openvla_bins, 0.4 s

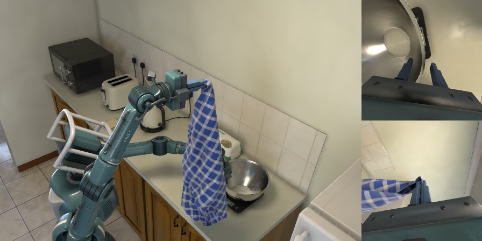R 65 -115 1005, 84 -27 48, 5 -83 -55, 2. L 207 319 1660, 16 76 63, -96 27 -8, 45. Camera 1321, 2 -82 -57

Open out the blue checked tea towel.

128 128 128 128 128 128 1 126 119 120 128 128 128 104
